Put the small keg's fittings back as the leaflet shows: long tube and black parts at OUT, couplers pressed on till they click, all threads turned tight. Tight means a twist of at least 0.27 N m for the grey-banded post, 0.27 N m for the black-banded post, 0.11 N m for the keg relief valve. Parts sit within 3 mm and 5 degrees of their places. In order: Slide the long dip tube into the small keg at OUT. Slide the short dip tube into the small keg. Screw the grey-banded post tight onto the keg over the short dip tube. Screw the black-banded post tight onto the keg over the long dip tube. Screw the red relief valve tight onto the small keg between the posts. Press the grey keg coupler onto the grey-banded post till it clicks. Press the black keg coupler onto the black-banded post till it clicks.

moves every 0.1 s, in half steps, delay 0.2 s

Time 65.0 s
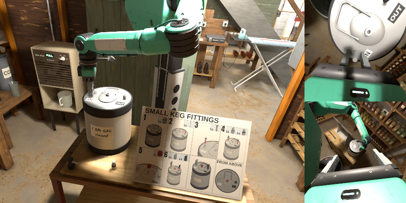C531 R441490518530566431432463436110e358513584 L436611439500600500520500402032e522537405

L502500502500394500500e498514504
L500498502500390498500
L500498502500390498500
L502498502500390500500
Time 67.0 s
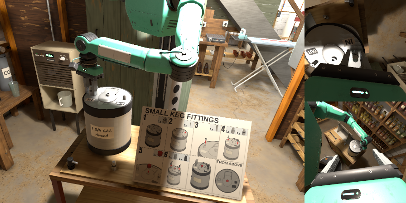C531 R441491518530566431432463436110e358513584 L436611439500600500410500544032e527561414

L502500502500392498500
L502500502500402500500
L502498500500416500500
L502498502500450500500
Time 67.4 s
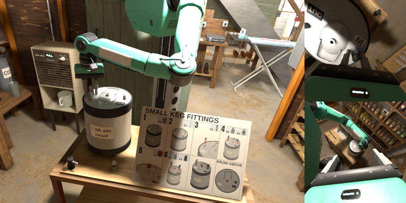C531 R441491518530566431432463436110e358513584 L436611439500600500407500464032e527568418

hold
hold
L500498500500500500468
hold
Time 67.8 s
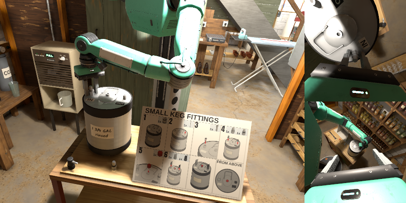C531 R441491518530566431432463436110e358513584 L436611439500600500422500438032e527571421

L502498502
hold
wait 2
L500498500500524500500
L500498500500550500500
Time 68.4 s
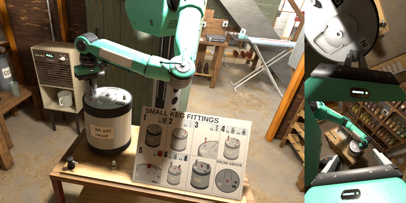C531 R441491518530566431432463436110e358513584 L436611439500600500422500437018e527571421

L500498502500576502500
L500498502500598502500
L502498502498610500500
L502498502498612502500
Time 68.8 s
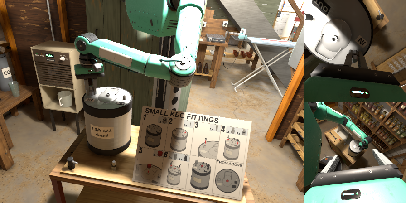C531 R441491518530566431432463436110e358513584 L436611439500600500406500467018e527568418

L502498502500610502500
L502498502500610500500
L502498502500610502500
L502498502500610502500
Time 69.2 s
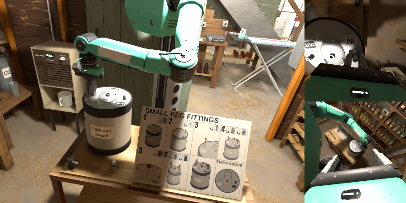C531 R440491518530566431432463436110e358513584 L436611439500600500412500548018e526561414

L502498502500610502500
L502498502500610502500
L502498502500610502500
L502498502500610502500
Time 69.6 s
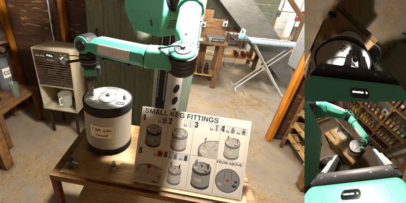C531 R441491518530566431432463436110e358513584 L436611439500600500477500597018e525555411

L502498500500610502500
L502498500500610502500
L502498500500610500500
L502498500500610500500
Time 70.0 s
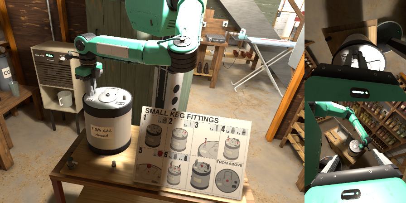C531 R441491518530566431432463436110e358513584 L436611440500600500556500583018e524550409

L502498500500610500500
L502498500500606502500
L502498500500588502500
L502498500500564500500
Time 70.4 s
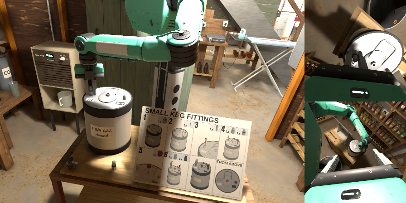C531 R441491518530566431432463436110e358513584 L436611440500600500599500514018e523545407

L502498500500550500500
L502498500500544500500
L502498500500556502500
L502498500500568502500
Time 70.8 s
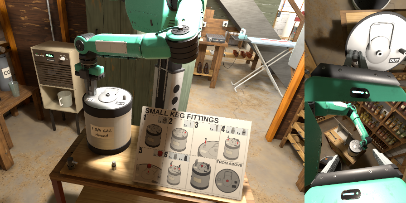C531 R441491518530566431432463436110e358513584 L436611440500600500592500460018e523542406

L500496500500560500500
L500496500500544500500
L500496500498526502500
hold
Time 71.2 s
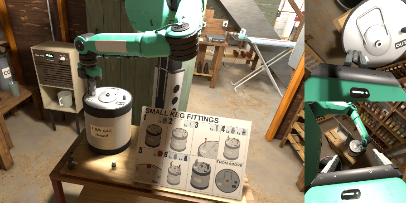C531 R441491518530566431432463436110e358513584 L436611439500600500567500426018e522540405

hold
L502496502500504500526
hold
L502498502
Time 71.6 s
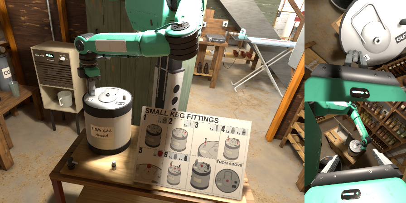C531 R441491518530566431432463436110e358513584 L436611439500600500559500419019e522539405

hold
hold
hold
L502482500e498484496
L506462499500496500500e501478494
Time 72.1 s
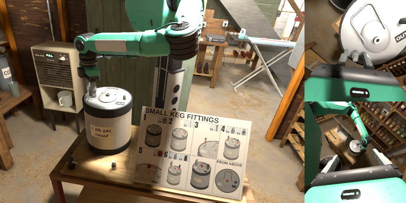C531 R441491518530566431432463436110e358513584 L436611439500600500557500418045e522539405

L525442489496480502500
L546432477494464505497
L562434465495450507500
L574444459495442509500
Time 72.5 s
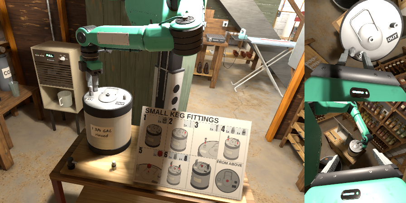C531 R440491518530565431432463436110e358513584 L440602437498600498566499425045e525535404

L574450457495438511500
L572454458495438511500
L568460458497440510500
L561466457499440512500
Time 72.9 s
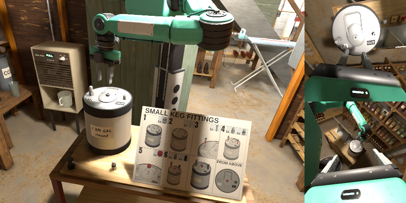C531 R441490518530566431432463436110e358513584 L455590428493599492591504460042e544529401

L555474455501438512500
L551480454502438514497
L543486453504440514500
L539492453506440515500
